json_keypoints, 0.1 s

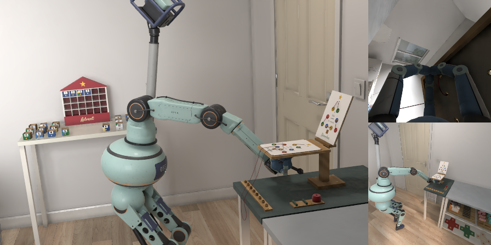R 696 -278 952, 30 -88 38, -13 36 93, 0, tips 0 -6 134, 6 4 135, -6 3 135. Base. Camera 901 -1901 1517, -34 91 -24, 94 34 -7
{"arm": {"points": [659.9, -173.1, 906.2, 697.1, -281.8, 942.4, 694.6, -274.6, 960.9], "thumb": [0.0, -5.9, 134.3], "index": [5.7, 4.5, 135.1], "middle": [-6.5, 3.5, 135.1]}, "base": [0.0, 0.0, 0.000]}

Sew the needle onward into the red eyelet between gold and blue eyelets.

{"arm": {"points": [659.4, -173.2, 909.1, 696.4, -281.0, 948.1, 693.8, -273.4, 966.4], "thumb": [0.0, -0.3, 130.2], "index": [-2.9, -1.8, 128.6], "middle": [2.5, -1.1, 128.7]}, "base": [0.0, -0.1, 0.000]}
